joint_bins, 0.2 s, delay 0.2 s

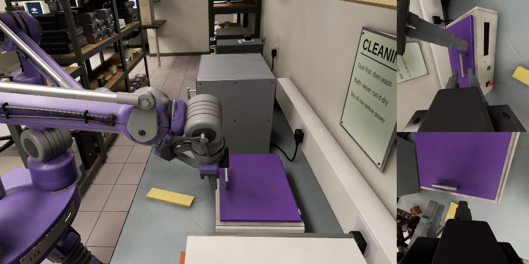R joints -14 26 91 20 79 1, 530 48 156, -2 38 -93, 16 -91 -37, 0. L joints -17 -5 116 -40 37 -42, 504 109 171, 81 14 -57, -57 -9 -82, 23. Torso joints 288. Camera 632 -465 595, -22 85 -49, 97 23 -4

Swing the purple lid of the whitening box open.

128 130 134 128 128 128 0 133 143 135 134 125 121 75 128
